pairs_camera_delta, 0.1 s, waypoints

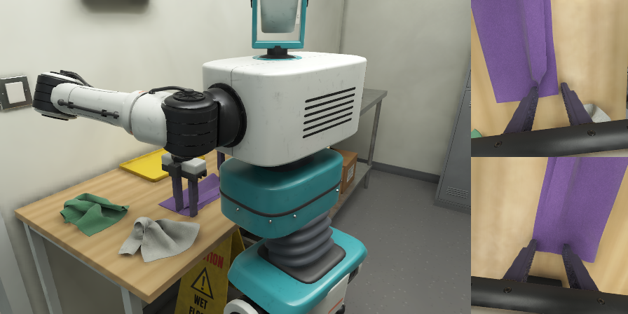R -21 79 1167, 0 92 38, -84 -21 50, 50. L -144 154 989, 0 92 39, 82 22 -53, 45. Base. Camera 536, -1 -92 -38

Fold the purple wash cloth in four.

R: position x=+2 y=+1 z=+0 rotation rx=+0.2 ry=+0.2 rz=-0.3 grip=+1 | L: position x=+2 y=+2 z=-1 rotation rx=-0.8 ry=+0.1 rz=-0.3 grip=-1 | base forward=+0 left=+0 turn_left=+0.0
